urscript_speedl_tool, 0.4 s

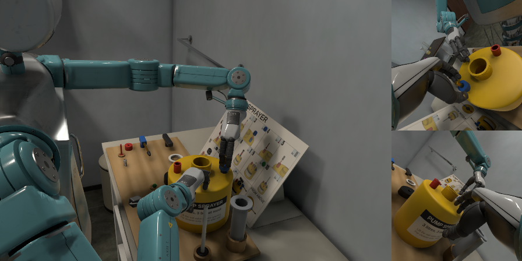R 28 535 658, 26 84 47, 40 -54 74, 62, tips 15 4 124, 24 89 125, 6 73 125. L 109 488 767, 0 100 0, 14 0 99, 40, tips 17 -19 125, 24 -74 125, 7 -74 125. Base. Camera 696, 2 47 88, 100 -5 0

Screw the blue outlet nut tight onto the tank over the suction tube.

speedl(in_tool([0.000, 0.006, -0.017, 0.00, 0.00, 0.00]), a=5) # right
rq_move(80) # right
set_thumb([0.000, 0.000, 0.000]) # right
set_index([0.000, 0.000, 0.000]) # right
set_middle([0.003, 0.046, 0.006]) # right
speedl(in_tool([-0.001, 0.000, -0.069, 0.00, 0.00, 0.00]), a=5) # left
rq_move(150) # left
set_thumb([-0.002, 0.000, 0.000]) # left
set_index([0.000, 0.000, 0.000]) # left
set_middle([0.000, 0.000, 0.000]) # left
set_base([0.000, 0.000, 0.000])
